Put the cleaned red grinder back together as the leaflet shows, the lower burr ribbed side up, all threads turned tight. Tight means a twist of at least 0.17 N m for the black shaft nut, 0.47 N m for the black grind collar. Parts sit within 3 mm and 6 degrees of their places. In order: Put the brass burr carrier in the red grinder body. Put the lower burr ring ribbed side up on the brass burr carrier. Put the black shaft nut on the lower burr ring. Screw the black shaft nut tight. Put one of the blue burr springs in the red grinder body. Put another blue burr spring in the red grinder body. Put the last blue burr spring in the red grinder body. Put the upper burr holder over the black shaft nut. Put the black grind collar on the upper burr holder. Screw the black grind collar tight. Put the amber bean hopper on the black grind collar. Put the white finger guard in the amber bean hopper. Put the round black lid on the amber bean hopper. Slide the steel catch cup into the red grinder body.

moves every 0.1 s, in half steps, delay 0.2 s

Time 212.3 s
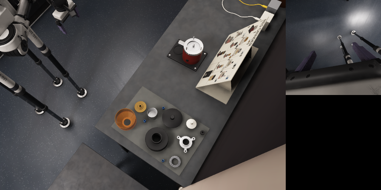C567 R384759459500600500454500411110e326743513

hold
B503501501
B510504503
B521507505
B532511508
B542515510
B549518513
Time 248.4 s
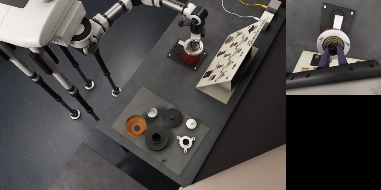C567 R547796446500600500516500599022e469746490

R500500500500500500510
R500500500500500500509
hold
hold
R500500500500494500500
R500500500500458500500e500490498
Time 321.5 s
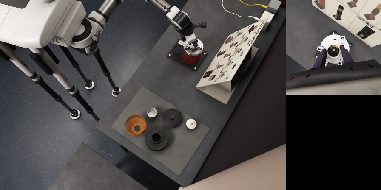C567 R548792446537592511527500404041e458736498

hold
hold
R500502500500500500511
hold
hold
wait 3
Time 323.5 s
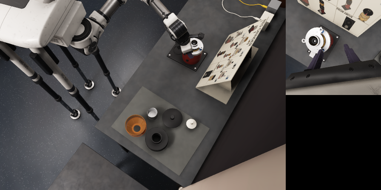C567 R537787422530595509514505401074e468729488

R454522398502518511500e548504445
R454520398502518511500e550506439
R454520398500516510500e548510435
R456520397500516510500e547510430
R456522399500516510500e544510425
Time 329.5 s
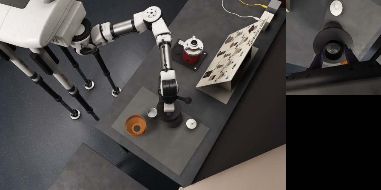C567 R512788355500600500507500400056e493731445

R539478596500460500500
R539478598500460500500e467484571
R539480596502460500500e466484564
R539480596500462500500e465486560
R539480596500462500500e466490556
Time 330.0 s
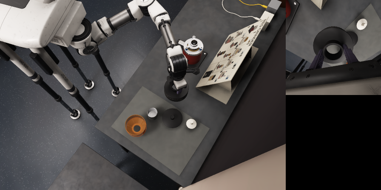C567 R521782381501600500542499409056e485728465

R539478596500460500500e465490552
R539478596500460500500e466490546
R539480596500460500500e467490540
R539480598502460500500e468490536
R537480598502462500500e471490531
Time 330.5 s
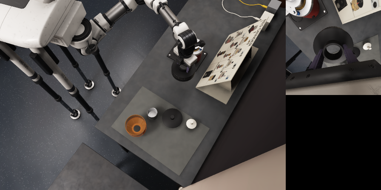C567 R532777408500600499574499433056e476726478

R539478596500462500500e474492527
R539478596500460500500e475492523
R539482596500460500500e480492518
R536496591500462498500e484498517
R532512580500468498500e488508516
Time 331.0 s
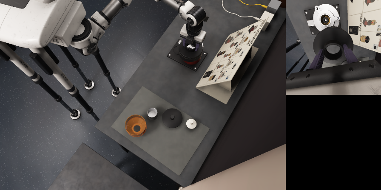C567 R542772434500600500593500463056e469724485

R521530554500478500500e496516511
R510536522
R503524505
R500508500
hold
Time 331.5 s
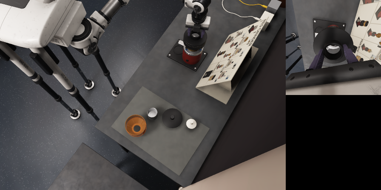C567 R547777445500600500598500479056e468727487

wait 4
R498500500
hold
hold
hold
R500512500
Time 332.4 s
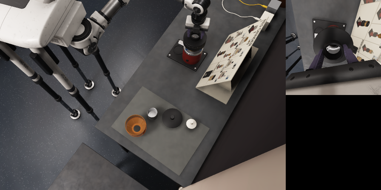C567 R546778445500600500598500478056e467727488

R500524500
R500532500
R500534502
R500536500
R500534500e502510502
R500526500
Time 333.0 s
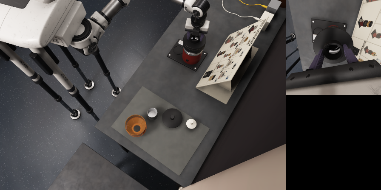C567 R546786445500600500598500479056e468732489

R500518500
hold
hold
hold
hold
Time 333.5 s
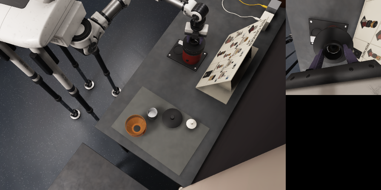C567 R547790445500600500598500478056e468733489

R500498500500542500500
R500498500502584500500e500510502
R500498500502604500500
R500498500502606500500e500510502
R500498500502606500500
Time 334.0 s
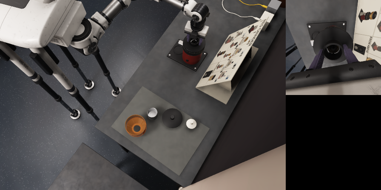C567 R546790445500600500577500436056e468735489

R500498500502606500500e500506500
R500498500500606500500
R500498500500606500500e500504500
R500498500500606498500
R500498500500606498500
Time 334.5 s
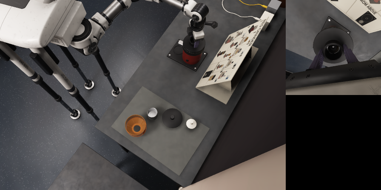C567 R546791445500600500502500400056e469738490

R500498498500606498500e502508500
R500498498500606498500
R498498498500606498500e500506502
R498498498500606498500
R498498498500608498500e500506502
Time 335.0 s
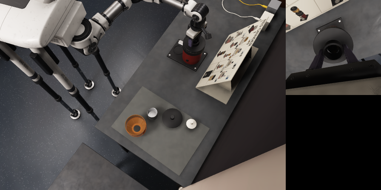C567 R546791446500600500420500440056e469741490

R498498498500608498500
R498498498500606498500e498502502
R498498498500606498500
R498498498500606498500e497506504
R498498498500606500500
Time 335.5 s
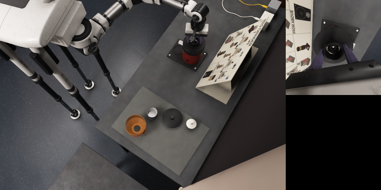C567 R547791446500600500405500531056e469743490

R496498497500606500500e498502502
R496498499500608500500
R496498499500608500500e497506504
R496498499500600500500
R496498499500564500500e498496502
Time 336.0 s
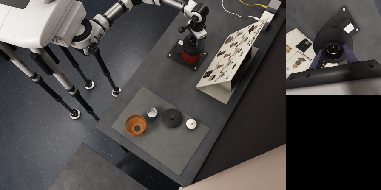C567 R547791446500600500471500596056e470744490

hold
R496498499500504500500
hold
R496498499500500500512
hold
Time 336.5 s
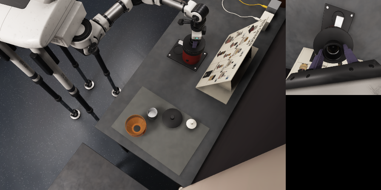C567 R547791446500600500509500600056e470744490

hold
hold
hold
R500500502
R502502500500492500500
R500502500500454500500
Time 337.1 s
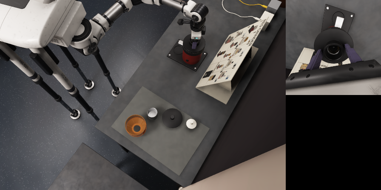C567 R546791446500600500508500600068e469744490

R500500500498414500500e498496502
R500500500498392500500
R500500500500388500500
R498500500500388502500e500496500
R500500500500388500500
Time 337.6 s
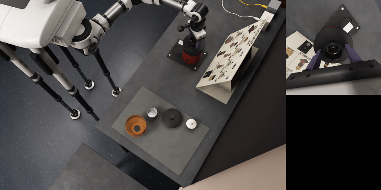C567 R546791445500600500442500581068e469744490

R500500502500388500500e498486500
R500502500500388500500
R500498500500388500500
R500498498500388500500e500494500
R500500500498388500500e500490500
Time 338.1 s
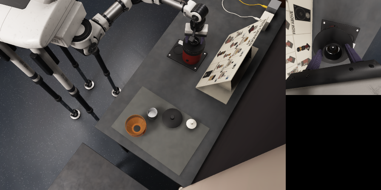C567 R546791445500600500400500494068e469742490

R500500500498386500500
R500502500500386500500e498490500
R500500500500388502500
R500500500500388502500e498484498
R500500500500388500500
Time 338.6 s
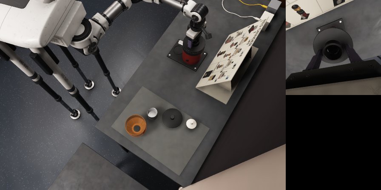C567 R546791445500600500461500408068e469740490

R500498500500388500500
R500500500498388500500e498488500
R500500500498388500500
R500500500500388500500
R500500500500388500500e498484498
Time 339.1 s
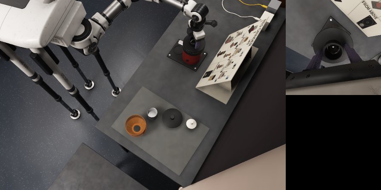C567 R546791445500600500557500418068e468737490

R500500500500388500500
R500498500500388500500
R500500500498386500500e498486498
R500500500498386500500
R500500502500396500500e496482497
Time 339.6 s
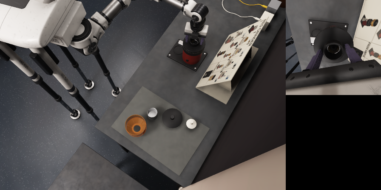C567 R546791445500600500600500495068e468733489

R500500500500434500500
R500500500500474500500
hold
R500500500500500500460
R500500500500500500460
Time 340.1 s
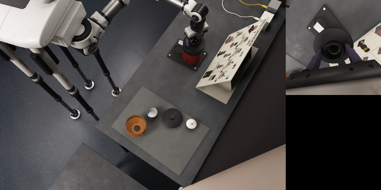C567 R546791446500600500590500544068e468731489

R500500500500500500460
hold
R500500500500500500460
R498500500500500500490
R498500500500508500490
R498500500500546500490
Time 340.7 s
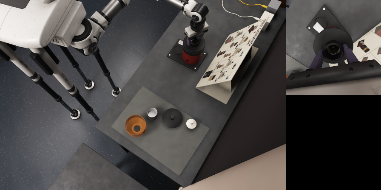C567 R547791446501600500590499544056e468731489

R498500500500586500500e502510502
R498500500500608500500
R498500500500614500500e502512502
R498500500500614500500
R498500500502614500500
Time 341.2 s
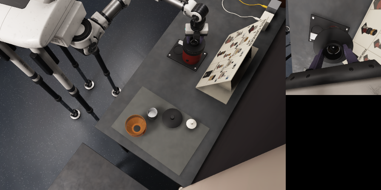C567 R547791446501600500597499475056e468734489

R498500500502614500500e502510500
R498500500502614500500
R498500500502614500500
R498500500502614500500e500508502
R498500500502614500500
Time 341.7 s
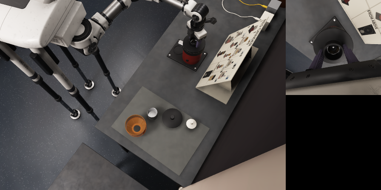C567 R547791446500600500531500405056e469738490

R498500500502614498500
R498500500502614498500e500510502
R498500500502614498500
R498500500502614498500e500502500
R498500500502614498500
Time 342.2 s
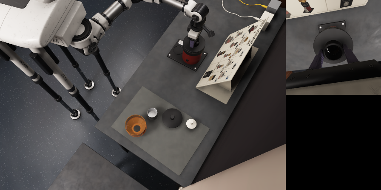C567 R547791445500600500436500423056e469741490

R498500500500614498500e500506502
R498500500500614498500
R498500500500614498500e500506502
R498500500500614498500
R498500500500614498500e497506504
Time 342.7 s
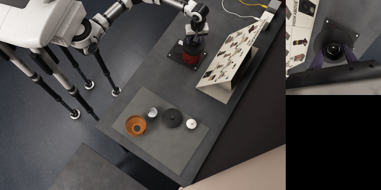C567 R547791445499600500401499513056e469742490

R498500500500614498500
R498500500500614498500e497506504
R498500500500614498500
R500500500498614498500e498500502
R500500500498606500500
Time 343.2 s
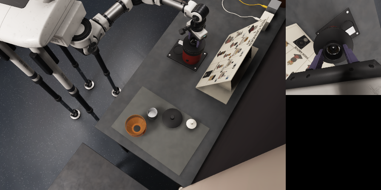C567 R546791446500600501459499591056e470744490

R498500500498570500500
hold
hold
hold
R500500500498500500511
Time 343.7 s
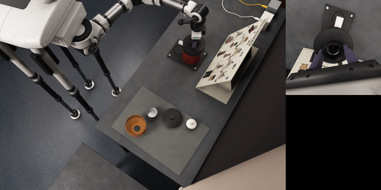C567 R546791446500600501509499600056e470745490

hold
hold
hold
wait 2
R500500500500476500500
R500500500500432500500e500492500
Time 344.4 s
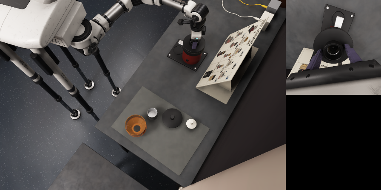C567 R546791446500600500509500600067e469745490

R500500498500400500500
R500500500500390500500
R498502500500388500500e498496502
R500500500500388500500
R500498500500388500500e498488500
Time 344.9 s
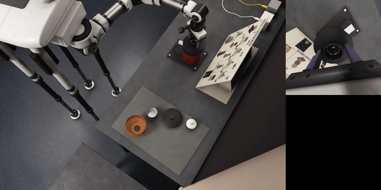C567 R546791445500600500434500575067e469744490

R500500500500388500500
R500500500500386500500e498494502
R500500500498386500500e498492502
R500500500498388500500
R500500500500388500500e498492500
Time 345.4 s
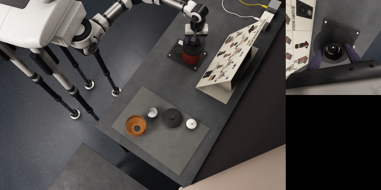C567 R546791445501600500404501474067e469742490

R500498500500388502500
R500500500500388502500e500490498
R500500500500388500500
R500500500500388500500e498486500
R500500500500388500500
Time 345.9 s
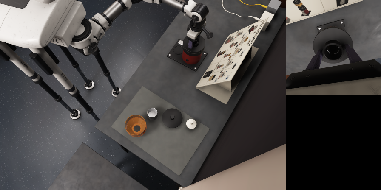C567 R546791445500600500461500408067e469740490

R500500500500388500500e498490500
R500500500500388500500e498490500
R500500500498386500500e496488501
R500500500498386500500
R500500500500388500500e498486498
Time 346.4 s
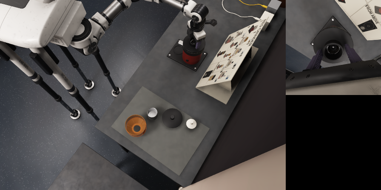C567 R546791445500600500558500418067e468737490

R500500500500388500500
R500500500500388500500e499480496
R500500500498388500500
R500500500498388500500
R500500500500412500500e498488498
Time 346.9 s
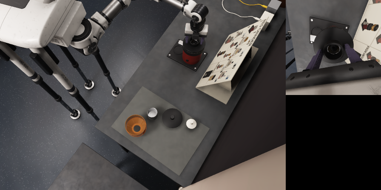C567 R546791445500600500600500505067e468733489

R500500500500454500500
hold
hold
R500500500500502500460
R500500500500500500460
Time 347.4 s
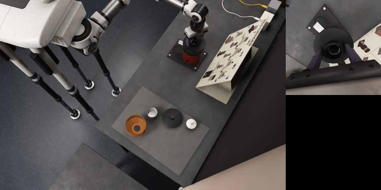C567 R546791445500600500590500544067e468732489

R500500500500500500460
hold
R500500500500500500460
R498500500500500500490
R498500500500524500490
R498500500500568500490e502510502
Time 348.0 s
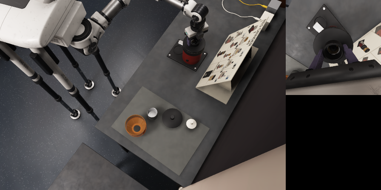C567 R547791445501600500590499544056e468732489

R498500500500600500500
R498500500502612500500e502514502
R498500500502614500500
R498500500502614500500e502510500
R498500500500614500500
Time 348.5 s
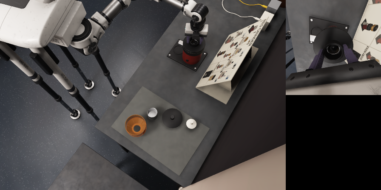C567 R547791445500600500590499457056e468735490

R498500500502614500500e502510500
R498500500502614500500
R498500500502614500500e502510500
R498500500502614500500e500504500
R498500500502614500500
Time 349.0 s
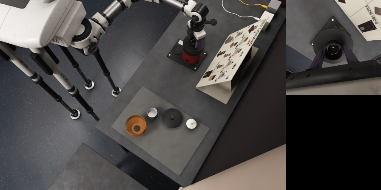C567 R547791445500600500521500402056e469739490

R498500500502614498500e502510500
R498500500502614498500
R498500500502614498500e500508502
R498500500502614498500e500502500
R498500500500614498500
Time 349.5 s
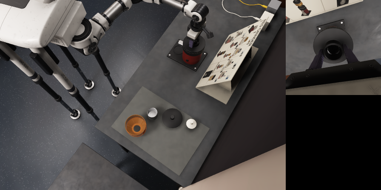C567 R547791446500600499429499430056e469741490

R498500500500614498500e500508502
R498500500500614498500
R498500500500614498500e500506502
R498500500500614498500
R498500500500614498500e498500502
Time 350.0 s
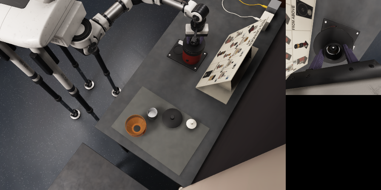C567 R547791446499600500406499533056e470743490

R498500500500614498500
R498500500498614498500e497504504
R498500500498614498500
R498500500498614498500e497504504
R498500500498590500500
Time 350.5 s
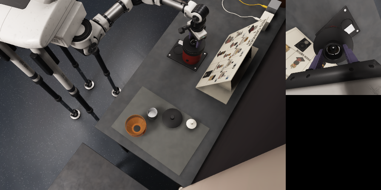C567 R547792446500600501468499595056e470744490

R498500500498548500500
hold
hold
hold
R498500500498502500511
